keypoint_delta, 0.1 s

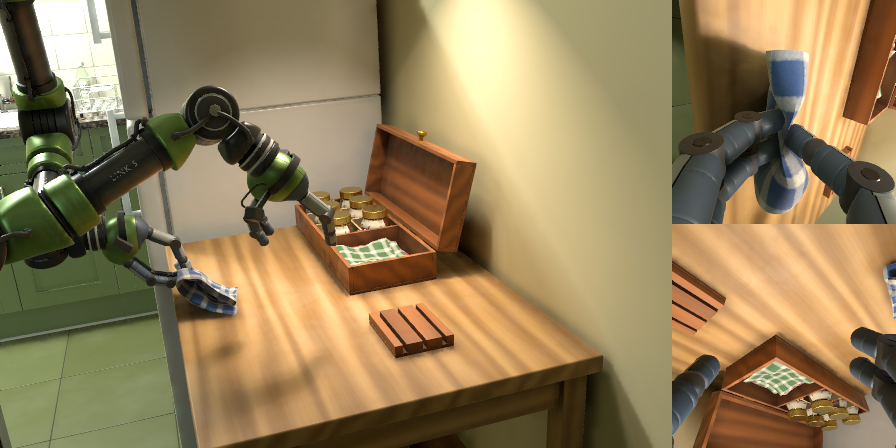R -84 350 971, 15 90 40, -93 0 36, 93, tips 0 -55 145, 12 54 146, -12 55 146. L -309 452 1104, 71 67 21, 64 -74 19, 0, tips 0 8 147, 12 -7 148, -12 -8 148. Base. Camera 522, -2 33 94, 100 7 0

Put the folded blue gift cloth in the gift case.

R500500500504500498496500501t500501500i500500500m500500500 L507481502501499500501500500t500466478i500526485m500526485 B500500500
